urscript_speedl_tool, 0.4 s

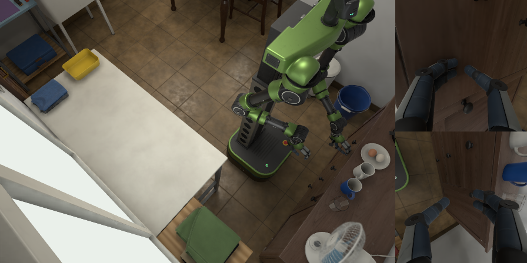R 580 1551 552, 51 79 -35, 59 -62 -52, 44, tips 0 -31 146, 12 30 147, -12 30 147. L 926 1705 624, 53 51 -68, -35 86 38, 12, tips 0 15 145, 12 -14 147, -12 -15 147. Base. Camera 1827, -3 91 42, 100 3 0

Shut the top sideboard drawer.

speedl(in_tool([-0.001, 0.000, 0.001, 0.00, 0.00, 0.00]), a=5) # right
rq_move(166) # right
set_thumb([0.000, 0.000, 0.000]) # right
set_index([0.000, 0.000, 0.000]) # right
set_middle([0.000, 0.000, 0.000]) # right
speedl(in_tool([-0.002, -0.007, 0.017, 0.00, 0.00, 0.00]), a=5) # left
rq_move(224) # left
set_thumb([0.000, 0.000, 0.000]) # left
set_index([0.000, 0.000, 0.000]) # left
set_middle([0.000, 0.016, -0.004]) # left
set_base([0.000, 0.000, 0.000])
